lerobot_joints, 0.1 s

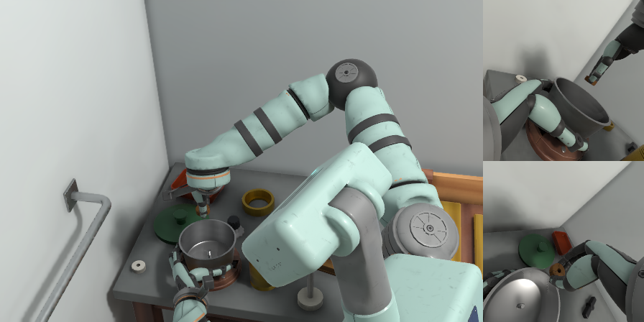R joints 125 73 -116 110 -136 92 -94, 568 -305 116, -1 0 -100, 64 -77 -1, 21, tips 15 23 104, 17 58 105, 3 55 105. L joints 62 7 -57 77 2 -20 135, 530 -247 47, -8 -98 -17, -100 8 0, 81, tips 13 14 101, 18 -101 97, 4 -99 99. Torso joints 144. Base. Camera -81 553 1072, 42 -66 -62, -86 -50 -5
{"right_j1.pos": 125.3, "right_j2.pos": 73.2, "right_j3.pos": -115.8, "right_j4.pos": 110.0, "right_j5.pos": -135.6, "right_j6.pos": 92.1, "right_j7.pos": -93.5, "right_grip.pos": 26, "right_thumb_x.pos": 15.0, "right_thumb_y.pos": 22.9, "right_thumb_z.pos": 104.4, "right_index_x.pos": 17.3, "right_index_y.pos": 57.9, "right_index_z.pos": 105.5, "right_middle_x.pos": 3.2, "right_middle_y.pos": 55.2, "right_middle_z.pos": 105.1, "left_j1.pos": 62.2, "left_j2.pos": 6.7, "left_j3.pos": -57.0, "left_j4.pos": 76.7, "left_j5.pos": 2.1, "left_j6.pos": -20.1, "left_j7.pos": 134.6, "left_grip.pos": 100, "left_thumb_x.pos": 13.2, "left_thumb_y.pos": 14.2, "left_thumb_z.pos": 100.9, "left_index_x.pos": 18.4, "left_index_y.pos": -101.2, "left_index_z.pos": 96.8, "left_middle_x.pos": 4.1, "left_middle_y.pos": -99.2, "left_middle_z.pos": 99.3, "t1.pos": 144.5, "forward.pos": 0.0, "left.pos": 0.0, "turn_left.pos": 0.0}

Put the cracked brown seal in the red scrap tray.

{"right_j1.pos": 120.6, "right_j2.pos": 77.0, "right_j3.pos": -115.0, "right_j4.pos": 103.2, "right_j5.pos": -134.9, "right_j6.pos": 79.4, "right_j7.pos": -102.7, "right_grip.pos": 8, "right_thumb_x.pos": 16.1, "right_thumb_y.pos": 37.8, "right_thumb_z.pos": 100.3, "right_index_x.pos": 16.9, "right_index_y.pos": 47.7, "right_index_z.pos": 103.0, "right_middle_x.pos": 3.6, "right_middle_y.pos": 50.5, "right_middle_z.pos": 103.8, "left_j1.pos": 62.2, "left_j2.pos": 6.8, "left_j3.pos": -57.0, "left_j4.pos": 77.0, "left_j5.pos": 2.3, "left_j6.pos": -20.4, "left_j7.pos": 134.6, "left_grip.pos": 100, "left_thumb_x.pos": 13.2, "left_thumb_y.pos": 24.6, "left_thumb_z.pos": 95.3, "left_index_x.pos": 17.4, "left_index_y.pos": -108.0, "left_index_z.pos": 91.0, "left_middle_x.pos": 3.6, "left_middle_y.pos": -104.7, "left_middle_z.pos": 95.6, "t1.pos": 144.5, "forward.pos": 0.0, "left.pos": 0.1, "turn_left.pos": 0.0}
